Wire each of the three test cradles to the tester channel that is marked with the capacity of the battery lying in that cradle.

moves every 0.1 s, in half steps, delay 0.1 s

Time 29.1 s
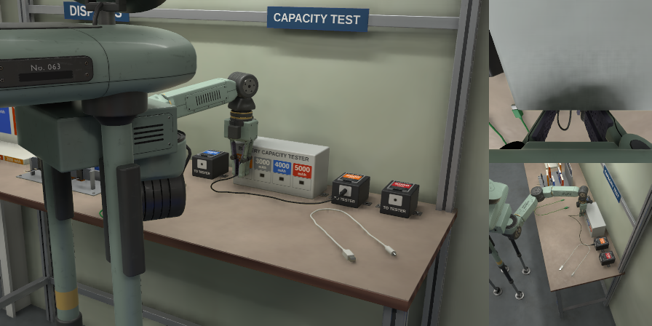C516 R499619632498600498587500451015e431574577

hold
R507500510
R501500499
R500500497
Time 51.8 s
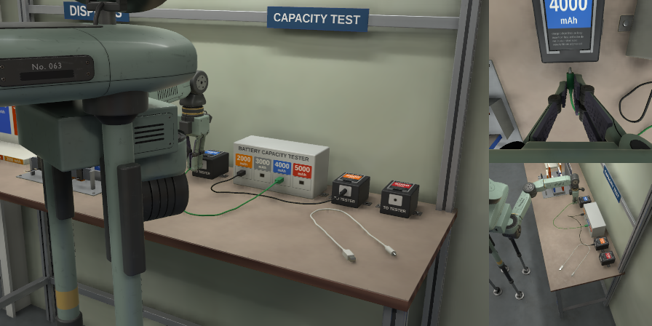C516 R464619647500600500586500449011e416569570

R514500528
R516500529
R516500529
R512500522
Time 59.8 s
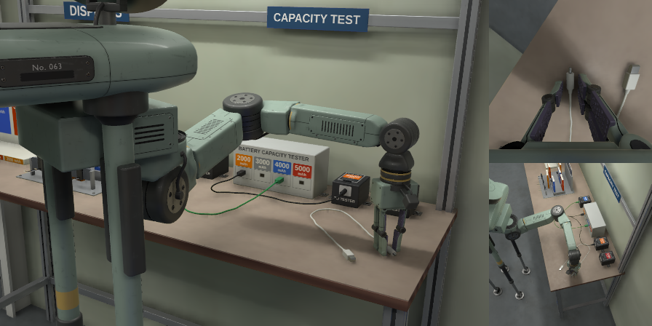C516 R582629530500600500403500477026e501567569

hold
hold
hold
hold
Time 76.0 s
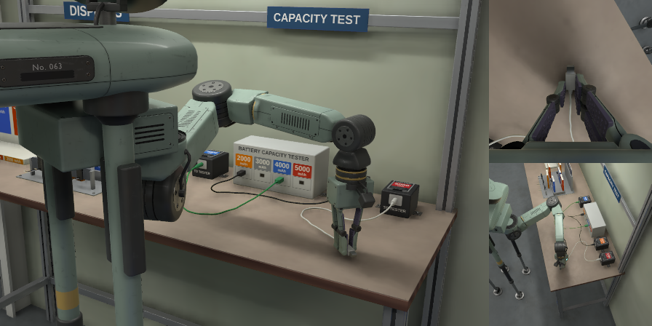C516 R558625525503600503405503469015e483559575

R489466526510464491500e478500506
R485476535511464488500e470504508
R482480540511464488500
R481486544509464486500
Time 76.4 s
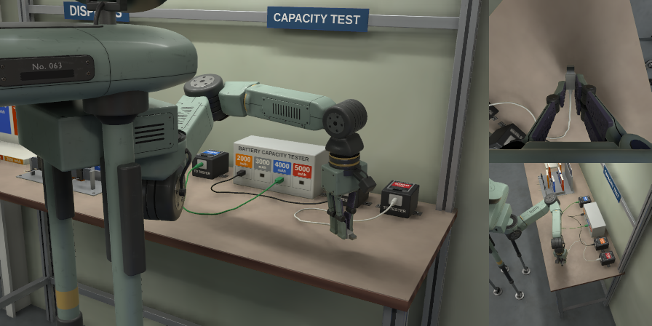C516 R556618529508599512416513447015e478557575

R481488547509464486500e456502508
R479492551509466483500e455524513
R479496554509466483500e453520510
R479496554507466483500
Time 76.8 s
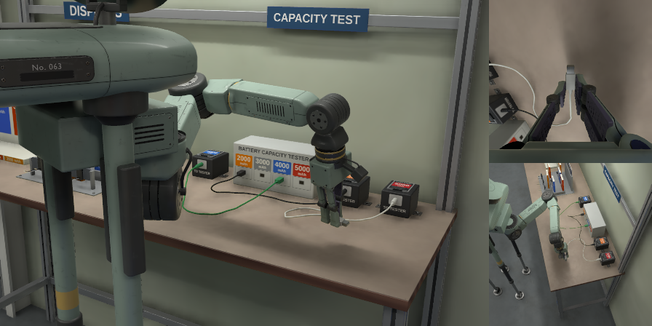C516 R552615539515597521435526429015e468558577

R479496554507466483500
R479496554507466481500
R477498555507464481500
R477496553505466479500
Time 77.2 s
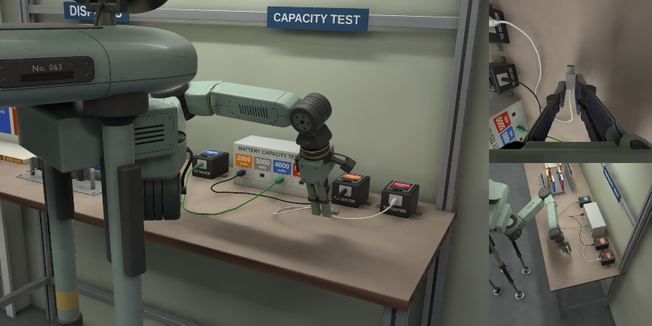C516 R548614550520594529455535418015e456559578

R477496553505468479500
R477496555504468478500
R479496554504470478500
R479498554503470476500
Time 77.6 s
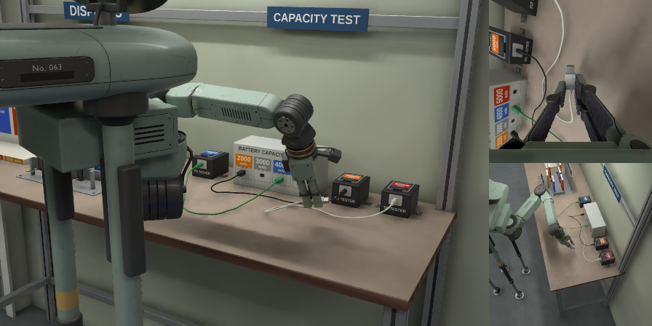C516 R543613563527588539486544411015e444560577

R477498555503468476500
R477496553501470475500
R477496553503470473500
R477496555503470473500
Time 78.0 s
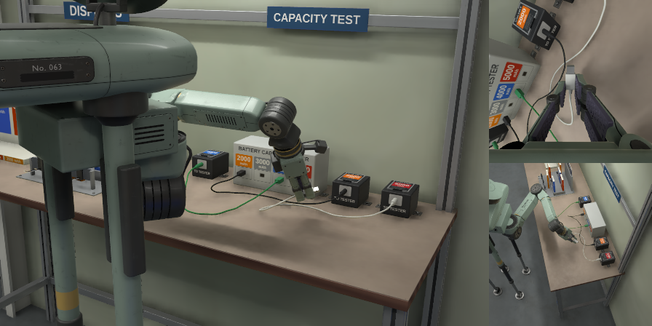C516 R538613574532582547514545412015e433565576

R479496554500472473500
R479496554500474473500
R479498551500474473500
R482498543500478476500
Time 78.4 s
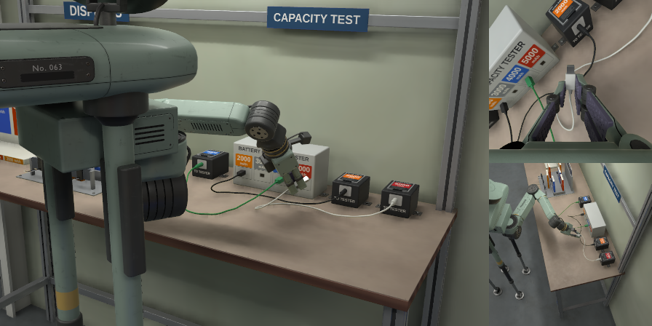C516 R534612586538575554541539418015e423571573

R485498535501482480500
R490498525501488486500
R493500517500494492500
hold
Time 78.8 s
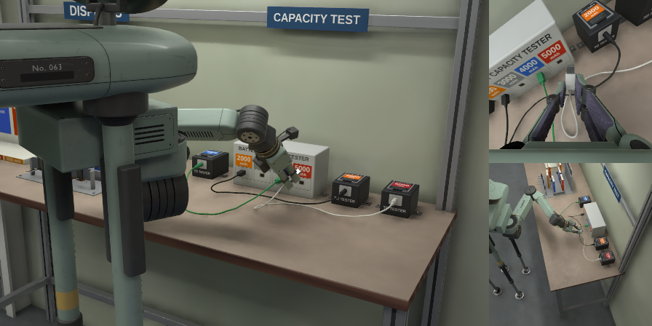C516 R531612593541569559557532424015e417578572

R499500501500498497500
hold
R500500500500500500500
hold
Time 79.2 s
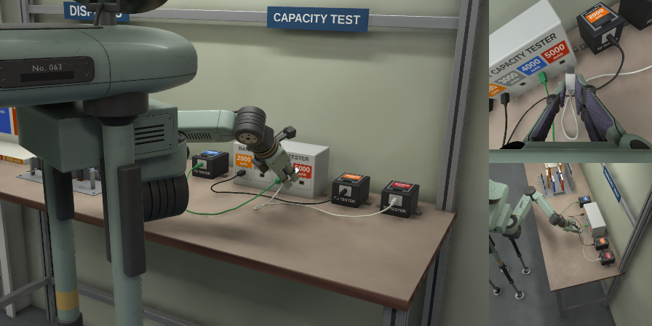C516 R530612594541568560559530425015e416579571

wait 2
R501500501496498501500
R503502503490496501500
R503504506481492503500
R504508507476488506500
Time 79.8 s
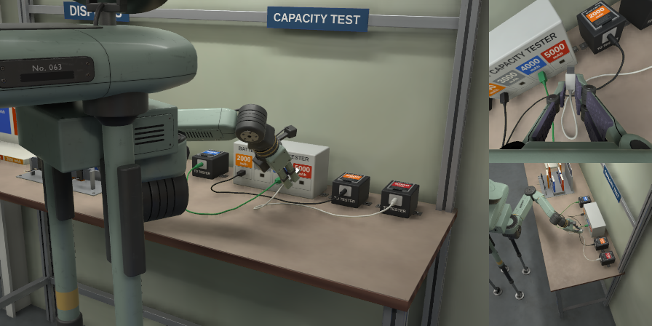C516 R530612595540571558559528425015e417579572

R507508507468486507500
R507508510467484508500
R507508510468482510500
R507510510468482510500
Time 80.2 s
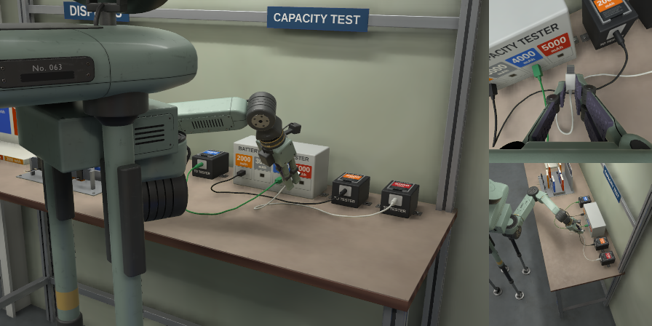C516 R531613596531584545566515426015e423577575

R507510510468480510500
R507510510470480511500
R507510510470480514500
R507510510470480514500
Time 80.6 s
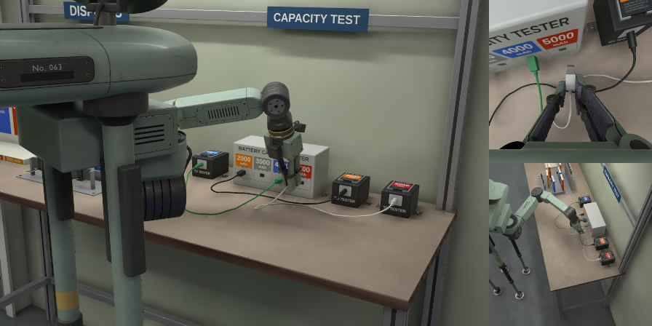C516 R533616599519594528575504434015e433576578

R506510513472480514500
R506510513475482514500
R508508512480484513500
R508508512485488511500e537490505
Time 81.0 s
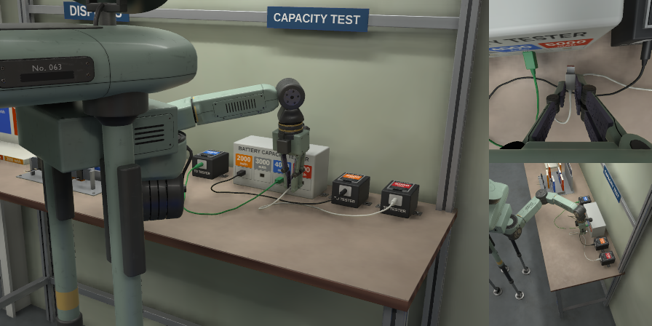C516 R534618601506599508584500445015e444575580

R508504515490492507500e528482501
R508502517496496504500e521480500
R512500522499498501500e518488500
R516500526
